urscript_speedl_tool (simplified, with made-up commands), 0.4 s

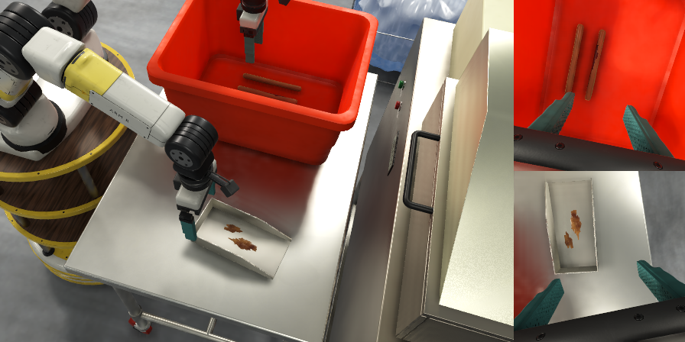R -88 924 488, 0 100 0, -28 0 -96, 110. L 31 927 1024, 4 100 -1, -28 0 -96, 74. Camera 1982, 3 84 55, 100 -4 0

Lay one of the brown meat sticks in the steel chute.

right: speedl(in_tool([0.000, 0.218, 0.000, 0.00, 0.00, 0.00]), a=5)
right: rq_move(0)
left: speedl(in_tool([0.017, -0.040, 0.225, 0.00, 0.24, 0.00]), a=5)
left: rq_move(163)
